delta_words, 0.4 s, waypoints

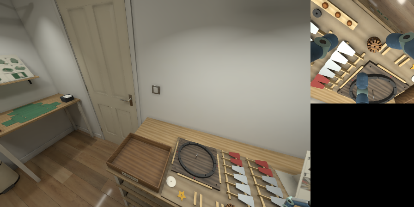R 464 492 72, -1 100 0, -97 -1 25, 70, tips 0 -43 146, 37 21 147, -37 21 147. Base. Head 29 30. Camera 1590, 0 51 86, 100 0 0

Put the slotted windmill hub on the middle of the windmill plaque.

R near 1 cw 1 open 1t500500500i500500500m500500500 B525553543
